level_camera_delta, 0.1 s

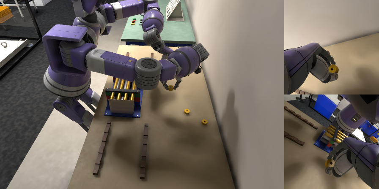R 148 614 715, 1 100 0, -99 1 16, 22, tips 15 27 124, 24 64 126, 7 65 125, -10 42 56. L 149 607 899, 0 100 0, -91 0 -42, 23, tips 16 -26 124, 23 -64 125, 7 -63 125, -10 -42 56. Base. Camera 784, 0 68 73, 100 0 0

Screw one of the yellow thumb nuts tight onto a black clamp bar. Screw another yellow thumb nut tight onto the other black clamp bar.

R487492501500481502485t503515496i499492498m500493498r500501500 L499498497500499501486t500487496i499505499m500508497r500501500 B500500500
